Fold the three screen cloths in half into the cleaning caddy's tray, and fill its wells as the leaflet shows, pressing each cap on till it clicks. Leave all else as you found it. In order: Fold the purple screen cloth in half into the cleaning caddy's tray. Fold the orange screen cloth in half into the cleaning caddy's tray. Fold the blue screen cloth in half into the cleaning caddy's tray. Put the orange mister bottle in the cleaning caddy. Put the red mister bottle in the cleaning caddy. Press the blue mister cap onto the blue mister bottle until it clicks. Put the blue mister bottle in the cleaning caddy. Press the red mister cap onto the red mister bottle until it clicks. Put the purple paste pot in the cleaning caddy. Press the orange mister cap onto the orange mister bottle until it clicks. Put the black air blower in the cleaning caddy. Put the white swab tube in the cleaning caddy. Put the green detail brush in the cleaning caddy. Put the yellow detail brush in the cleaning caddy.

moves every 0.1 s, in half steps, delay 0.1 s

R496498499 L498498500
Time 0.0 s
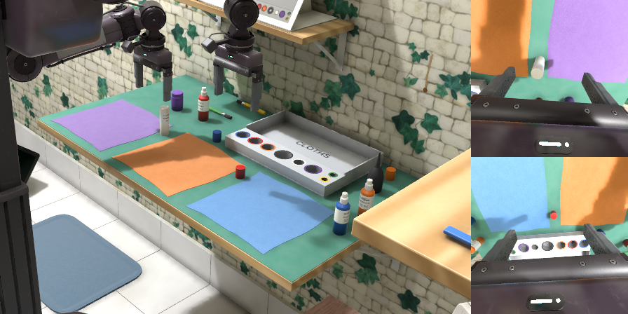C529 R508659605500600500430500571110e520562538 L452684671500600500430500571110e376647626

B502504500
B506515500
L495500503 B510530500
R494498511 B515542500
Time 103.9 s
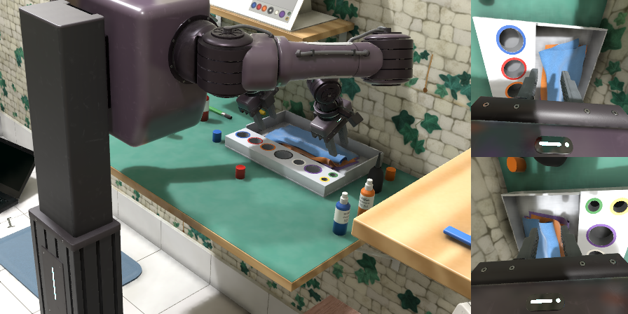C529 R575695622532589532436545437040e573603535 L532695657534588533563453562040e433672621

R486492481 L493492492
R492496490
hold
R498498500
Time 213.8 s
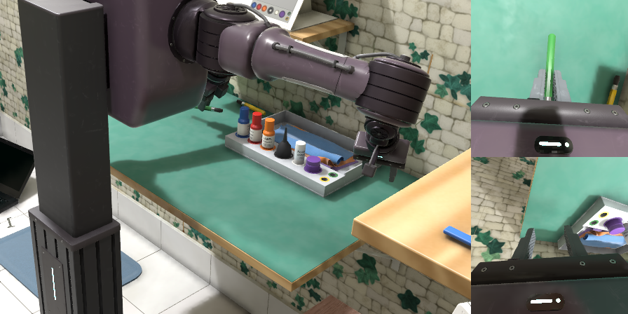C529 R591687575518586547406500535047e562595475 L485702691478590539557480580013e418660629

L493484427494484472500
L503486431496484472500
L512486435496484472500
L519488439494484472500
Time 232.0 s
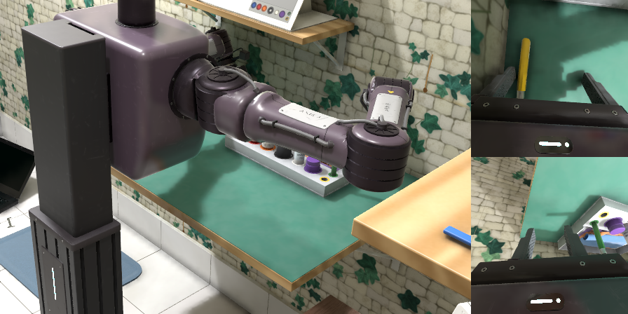C529 R591687575518586547406500535047e559620470 L516713712537585462429500430104e462652651

hold
L497498497500500500490
hold
hold
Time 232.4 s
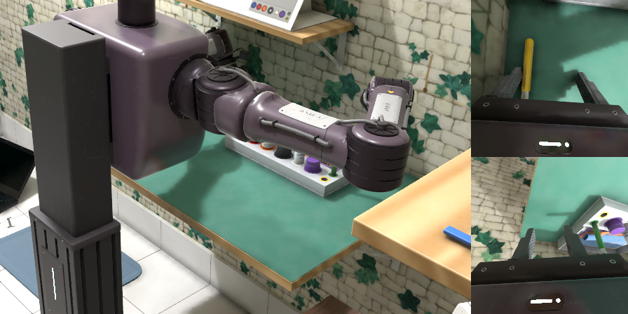C529 R591687575518586547406500535047e559620470 L516713712537585462429500430090e462652651

L497498497500500500489
hold
hold
L495498497500500500490
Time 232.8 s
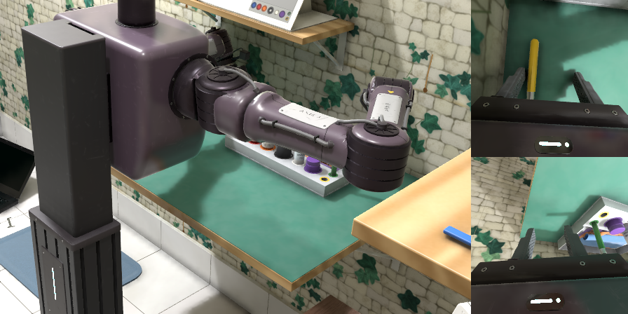C529 R591687575518586547406500535047e559620470 L516713712537585462429500430079e462652651

hold
hold
L497498497500500500490
hold
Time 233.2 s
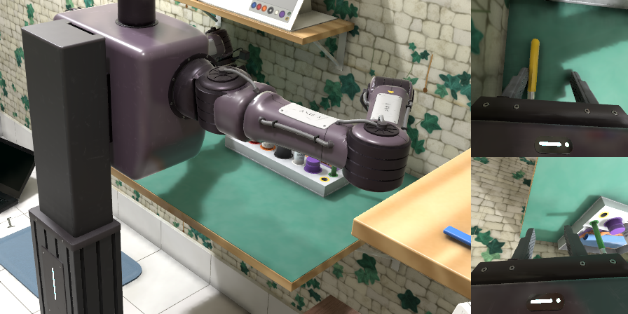C529 R591687575518586547406500535047e559620470 L515713712537585462429500430062e462652651

hold
L497498497500500500489
hold
hold
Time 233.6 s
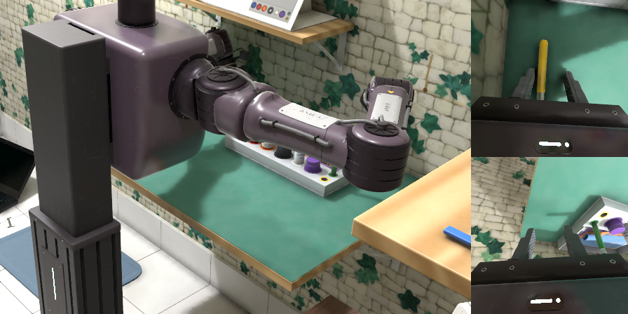C529 R591687575518586547406500535047e559620470 L515713712537585462429500430048e462652651

L497498497500500498490
hold
L497498497500500500500
hold
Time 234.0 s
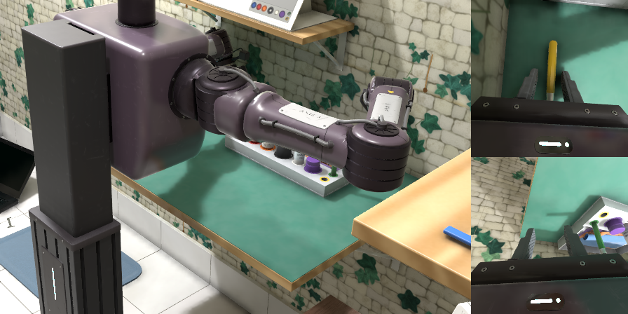C529 R591687575518586547406500535047e559620470 L515713712537585462429500430038e462652651

L496498499500500500490
hold
hold
hold
L497498495500500500489
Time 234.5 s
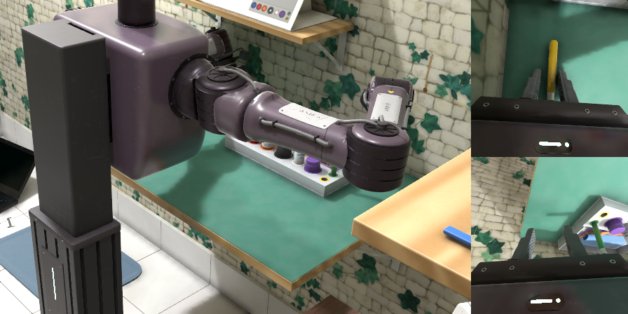C529 R591687575518586547406500535047e559620470 L516713712537585462429500430028e462652651

hold
hold
hold
hold
hold
L497498497500500500483
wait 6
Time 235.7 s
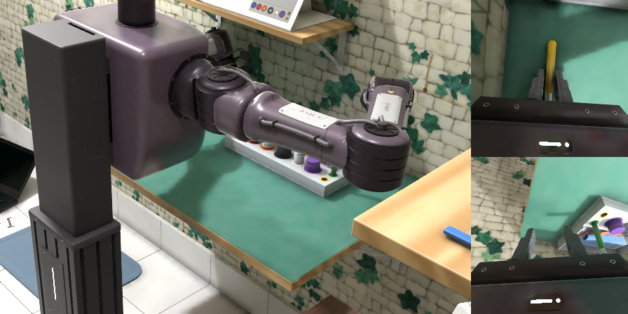C529 R591687575518586547406500535047e559620470 L516713712537585462429500430017e462652651

hold
hold
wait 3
L488486491
L479476483502498500500
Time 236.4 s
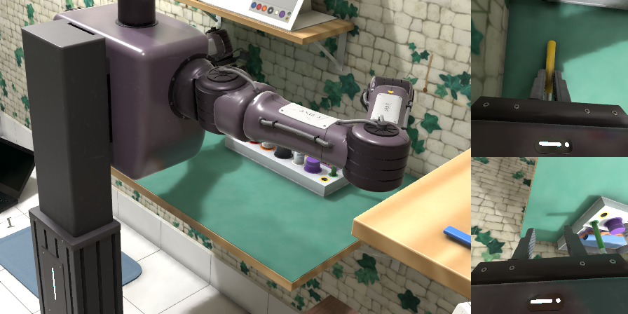C529 R591687575518586547406500535047e559620470 L516713712537585462429500430013e462652651

L478472479506488501500
L480474479510480502500
L485480482512476501500
L490488488512472501500
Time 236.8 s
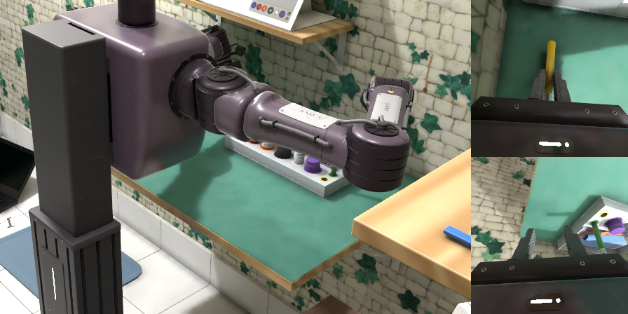C529 R591687575518586547406500535047e559620470 L512708708539587470435503424013e461664642

L492494492512470503500
L493494496514470503500
L493494496514470503500
L491494494514470501500
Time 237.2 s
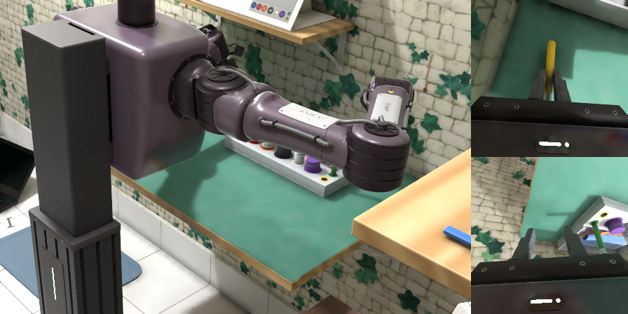C529 R591687575518586547406500535047e559620470 L510706706543589488453511412013e459673634

L491494494516470501500
L491494494516472503500
L490494492516472503500
L484492488516472501500
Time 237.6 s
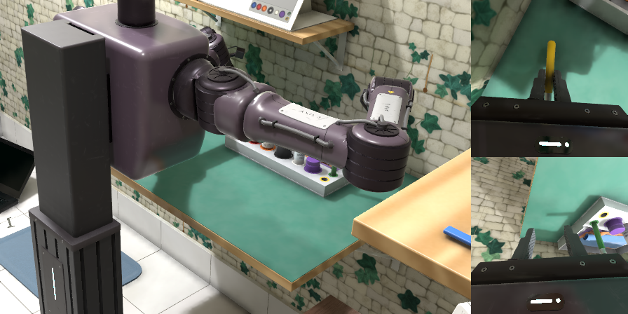C529 R591687575518586547406500535047e559620470 L509704705542590509474521406013e455680627

L480486479520476504500
L474482468523482505500
L471480455521500507500
L470478449517520508500e427526488
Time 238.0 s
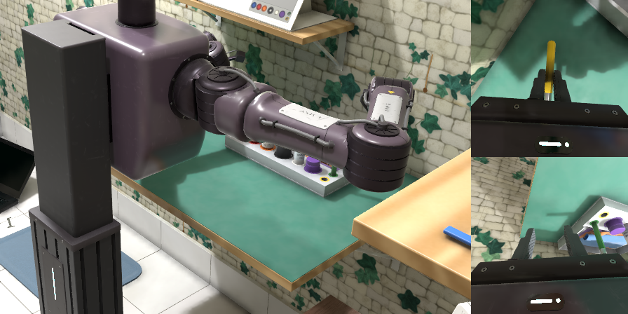C529 R591687575518586547406500535047e559620470 L505702701536588530491535407013e446686622

L472480449513528507500e437518486
L474482451511530506500
L476484452510532508500
L473484453510532510500
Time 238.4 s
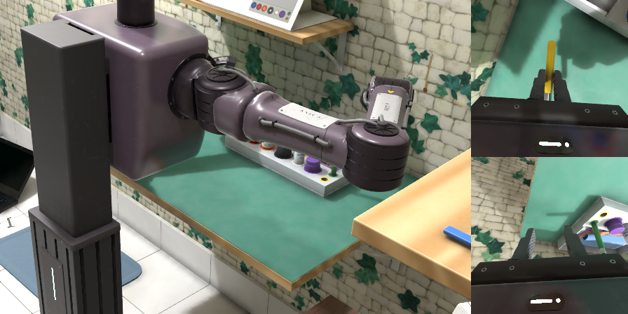C529 R591687575518586547406500535047e559620470 L499697689537586534473545415013e430691619

L473482453508532508500
L475482454508532508500
L477484454508530508500
L477484454510530508500
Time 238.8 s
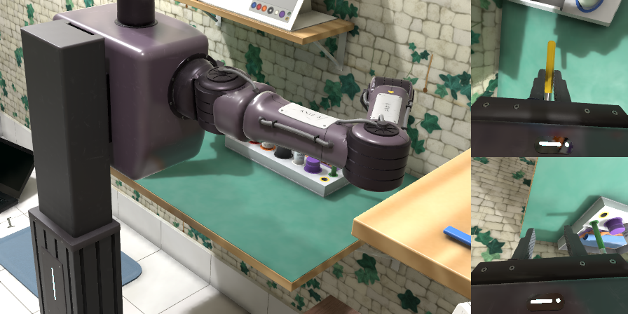C529 R591687575518586547406500535047e559620471 L494694679540586531450549428013e420692618

L483484455511530506500
L489486459511530506500
L496488460510530508500
L500490461512530509500
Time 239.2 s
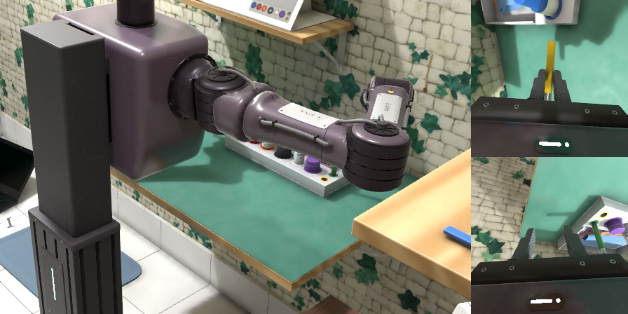C529 R591687575518586547406500535047e559620471 L490690669542586529432551446013e412692615

L504492462512530509500
L510492463512530509500
L514492466512530509500
L517492467513530507500
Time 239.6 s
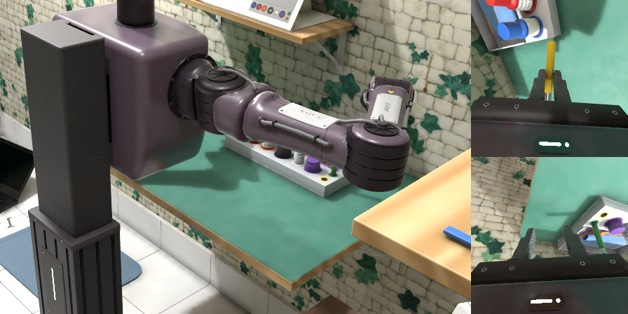C529 R591687575518586547406500535047e559620471 L492689660542587528419549469013e408691616

L521494468513528507500
L524494466512528509500
L522494466512530509500
L521496468513530507500e509496516
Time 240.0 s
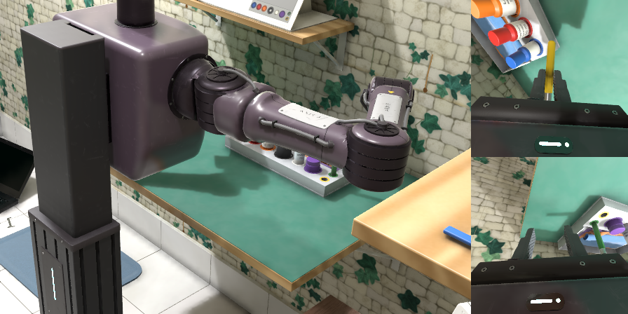C529 R591687575518586547406500535047e559620471 L497687653542587527411545493013e407690619

L523494468513528507500e510496519
L523494468513528507500e513496515
L521494468512530509500e515498514
L521496468514530509500e518500512
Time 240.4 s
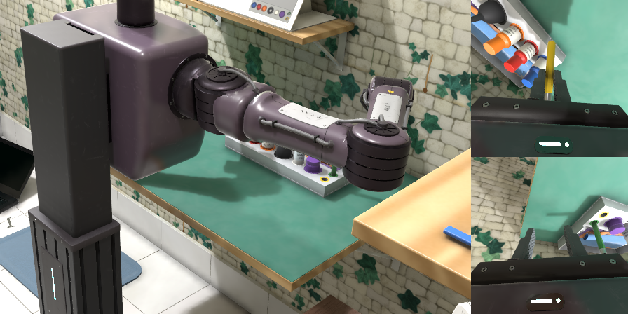C529 R591687575518586547406500535047e559619471 L502686646543586527410539517013e409689623

L523496468515530507500e520500511
L523494468513530507500
L522494466512528509500
L522494466512528509500
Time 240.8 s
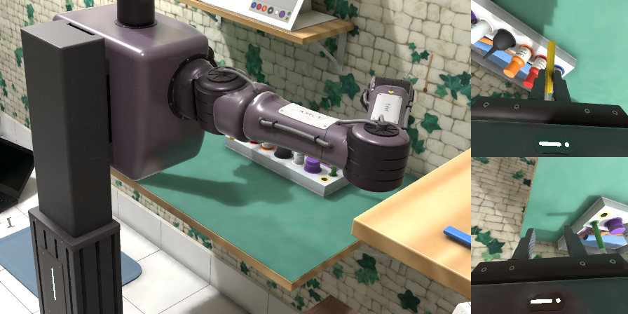C529 R591687575518586547406500535047e559620471 L508686639543586527414530542013e413689626

L523494468513530507500
L523496468513530507500
L522494466513528507500
L521494468512528509500
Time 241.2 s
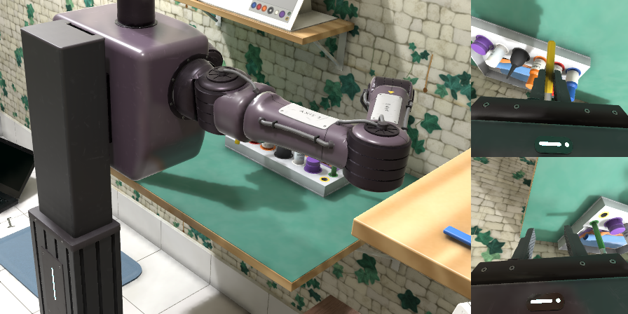C529 R591687575518586547406500535047e559620471 L514685631543586526424519563013e418688628

L523494468514530509500
L526494467515530507500
L526496465513528507500
L531496462513528505500
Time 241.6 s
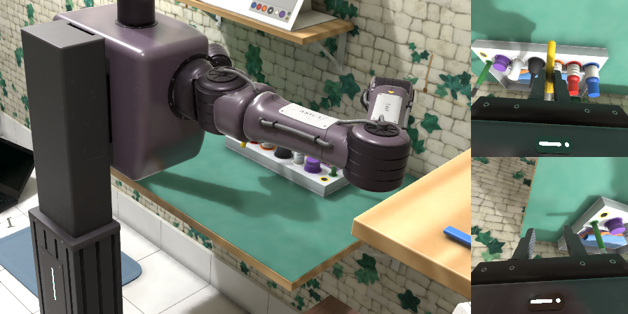C529 R591687575518586547406500535047e559620471 L519684624543586526439506579013e425688629

L538496457516530501500
L547498455517528498500
L562500450515522489500
L573500446514518481500
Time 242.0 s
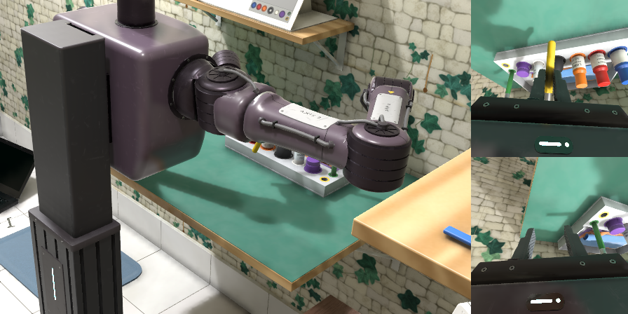C529 R591687575518586547406500535047e559620471 L527683616546585526456496590013e433687629

L574502451512510472500
L573504455507502467500
L572504458503498466500
L570506462501498466500
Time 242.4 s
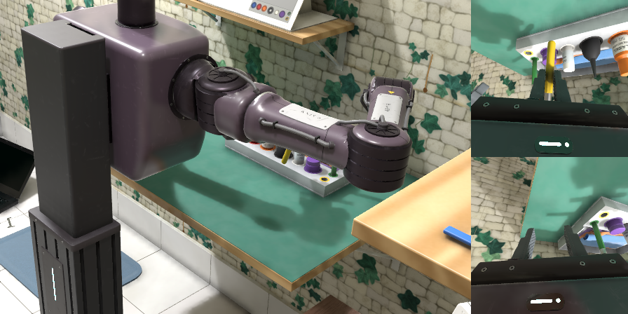C529 R591687575518586547406500535047e559620471 L545684604564571530464493593013e444679637

L569512474502498470500
L563518491503498476500
L546518506501500486500
L525516516
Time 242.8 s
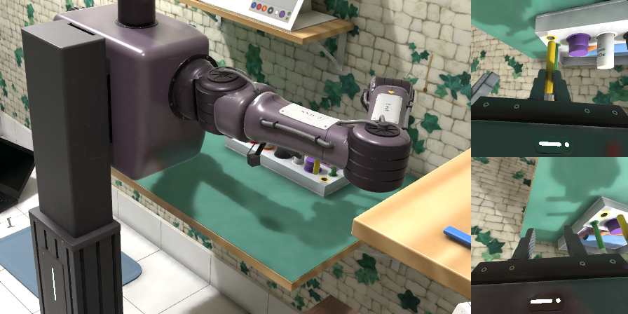C529 R591687575518586547406500535047e559620471 L561687598577555534461498592013e457666644

L510510512
hold
hold
hold
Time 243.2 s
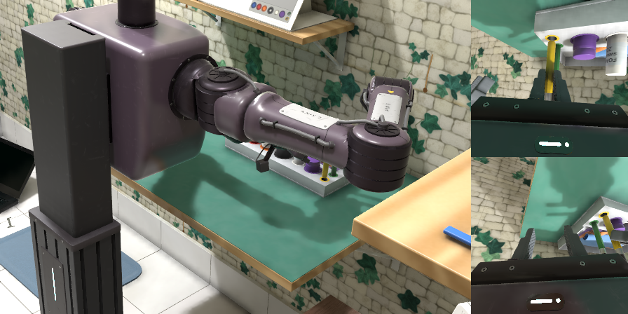C529 R591687575518586547406500535047e559620471 L565690600578553533461499592013e457668643

hold
L498498502
L497498503
hold
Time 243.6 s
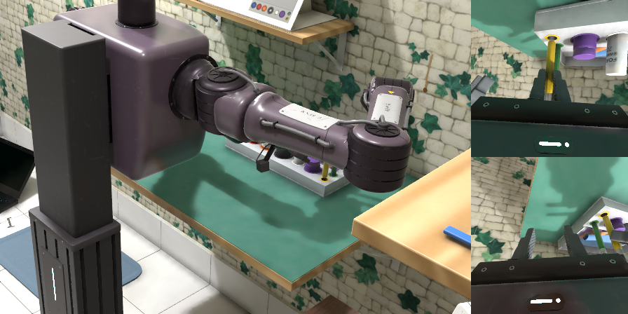C529 R591687575518586547406500535047e559620471 L565690600578553533461499592013e457668643

hold
L498498500
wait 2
L498502500
L498506498
L498508498
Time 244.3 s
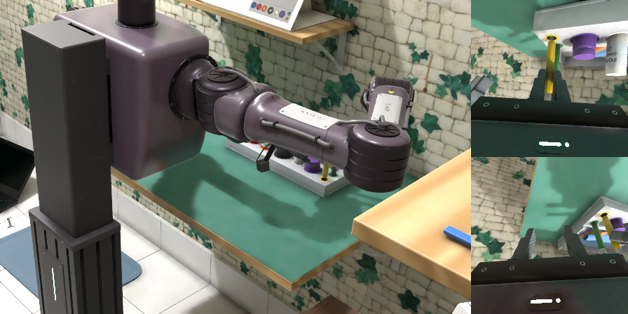C529 R591687575518586547406500535047e559620471 L565690601578553533461499592013e456668643

L498506500
L496508499
L496508499
hold
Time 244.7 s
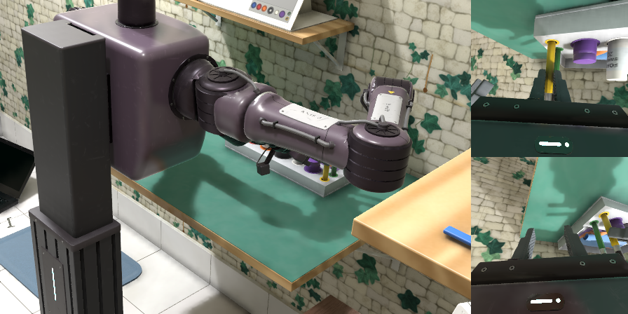C529 R591687575518586547406500535047e559620471 L565692600578553533461499592013e457668643

hold
hold
L498504500
L498512500
L496514501
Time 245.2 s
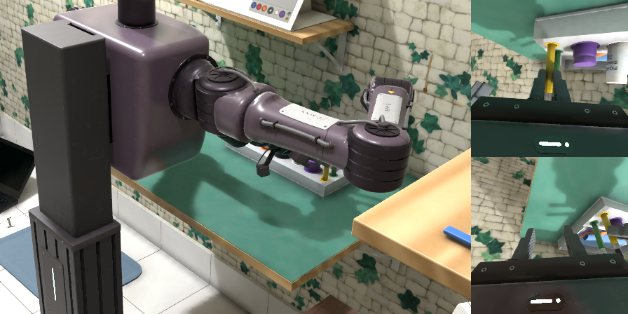C529 R591687575518586547406500535047e559620471 L565693600578553533461499592013e457668643

L496514501
L496512501
L498510500
L498508500
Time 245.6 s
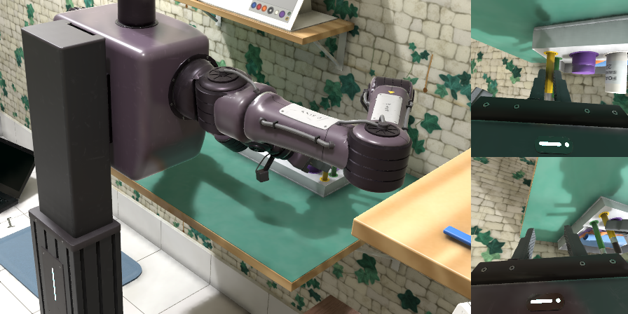C529 R591687575518586547406500535047e559620471 L565697601578553533461499592013e456668643

L497506497
L496502499
hold
hold
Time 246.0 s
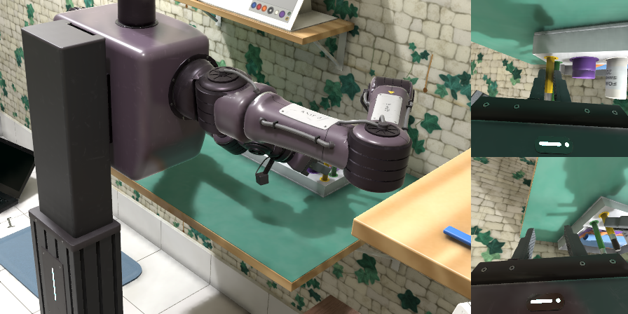C529 R591687575518586547406500535047e559620471 L565698600578553533461499592013e456668643

L498498500500500500512
hold
hold
hold
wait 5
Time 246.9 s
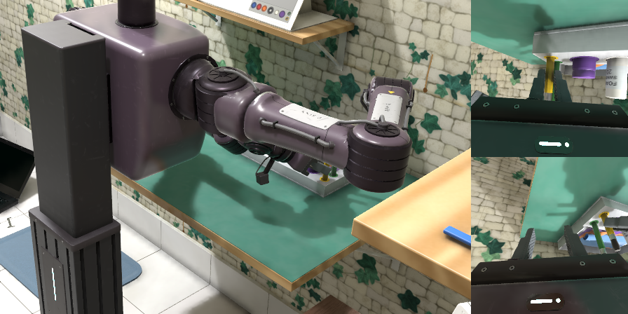C529 R591687575518586547406500535047e559620471 L565698600578553533461499592021e456668642

hold
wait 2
R496498499 L487494495
R495498497500500500503 L473488490
R491498494 L458478485498500500500
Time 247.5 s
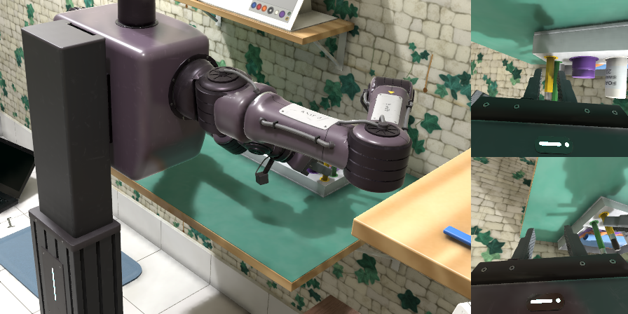C529 R591687575518586547406500535047e559620471 L564698600578553533461499592025e456668643

R487498493500500500510 L444474486498498502515
R481496492498496502500 L435474498496498509500
R477496491496494501519 L430478511492496517531
R473496490496494501500 L427482523489494520500
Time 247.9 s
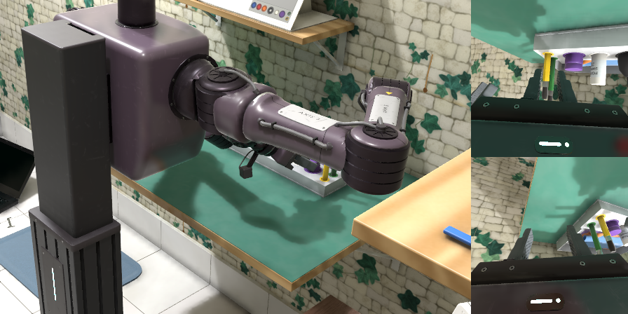C529 R589687573517587547406500534057e558620469 L553693598576556532461500592025e453665647

R472496490496492501510 L429484527489492522533
R472496490496490501500 L428486531489490524500
R469498491494488501512 L429486534489490524519
R471496494494488501500 L435488535489488524500
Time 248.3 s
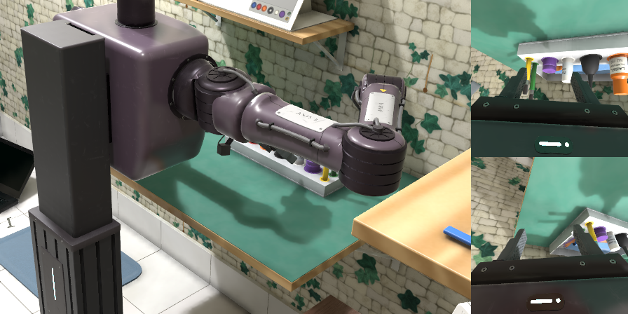C529 R583687571513588545404500528077e557620468 L538689604564571531456501590072e439676643

R473496494494488501510 L441492534487484522513e480520477
R474496496496486501500 L448494532487482522500e491512484
R478496497496486501505 L453496529489482520505
R482496498496490501500 L465496521491486514500
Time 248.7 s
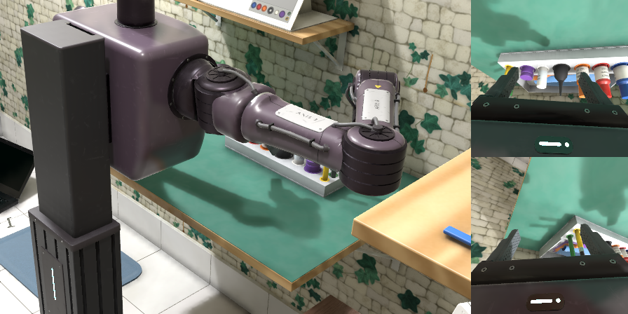C529 R577686570508590542402500518099e557620468 L525688611547583529447501585099e432682638

R486498499498494502500 L476496515494492511500
L486498507497496505500
hold
hold
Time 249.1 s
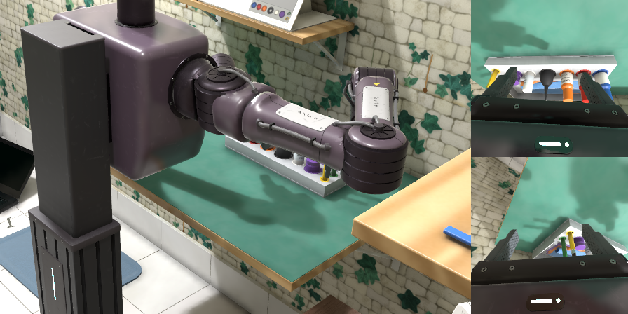C529 R575686570505591541401500513104e558619469 L520687615538588527441501581104e431683636

hold
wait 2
R498494500 L496494501
R496482499e503484503 L496482501e504484501
R496468499e503468503 L498468500e504468501
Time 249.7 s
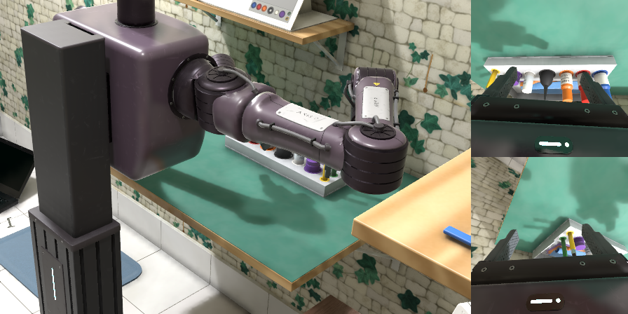C529 R575686569505591541401500513104e558619469 L520687615538588528441500581104e431683636

R498454500e503458503 L498456500e504460499
R498446500e503458503 L496446499e509460498
R496452499e503460505 L498450500e507460497
R496460499e503460505 L498460500e503462497
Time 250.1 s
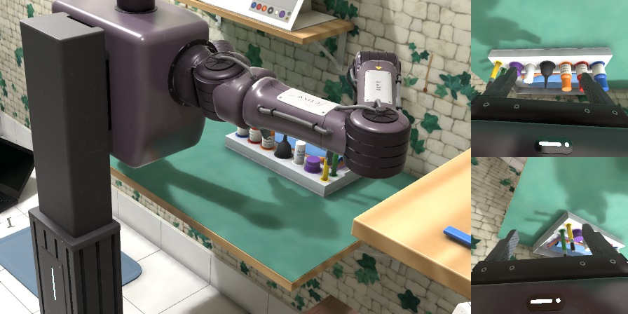C529 R575676569505591541401500513104e557611469 L520677615538588528441500581104e432675637

R498460500e503460505 L498462500e500462498
R498458502e503460503 L496460499e502462498
R496462499e503460503 L496462499e500462498
R496460499e503460503 L498462500e500462498
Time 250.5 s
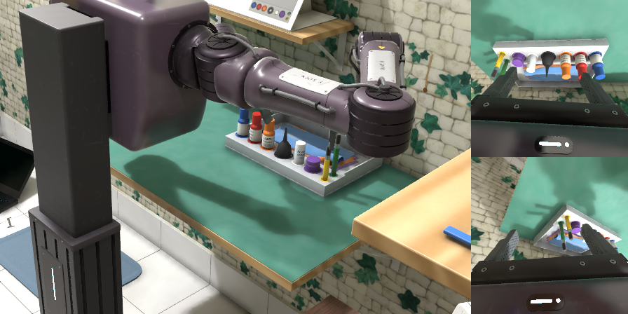C529 R575668569505591541401500513104e558603469 L520668615538588528441500581104e433666637

R496466499e503460503 L498468500e497462497
R498480500e503468505 L496480499e495470497
Le497488497
hold
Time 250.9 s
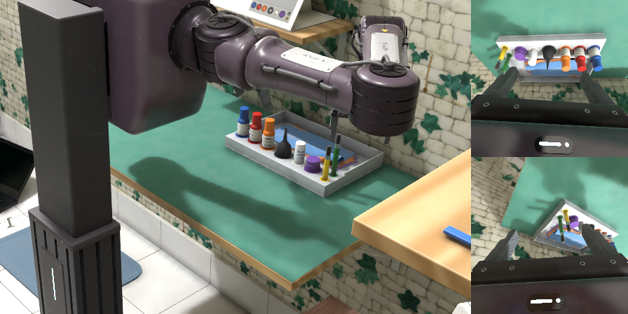C529 R575661569505591541401500513104e558594469 L520662615538588528441500581104e432658637

hold
hold
hold
hold
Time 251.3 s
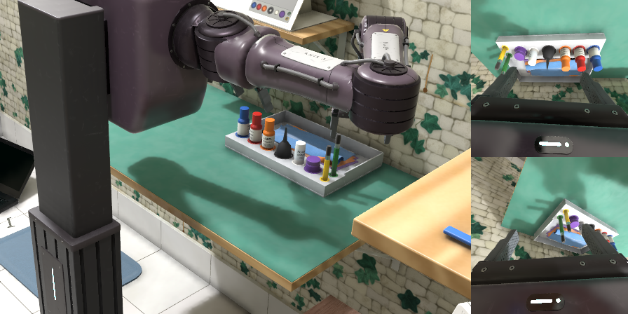C529 R575661569505591541401500513104e557594469 L520662615538588528441500581104e431658637

R496498501
hold
hold
hold
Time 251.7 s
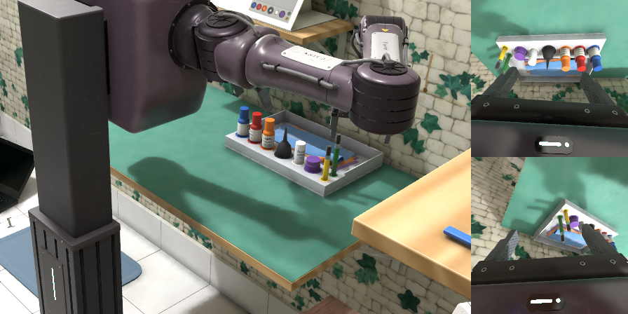C529 R575661569505591541401500513104e558594469 L520662615538588528441500581104e431658637

hold
hold
hold
hold
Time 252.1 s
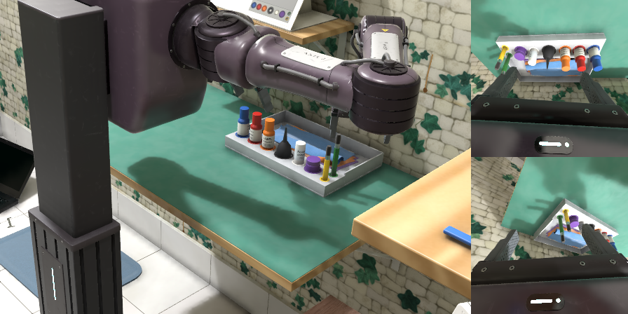C529 R575661570505591541401500513104e558594469 L520662615538588528441500581104e431658637

done
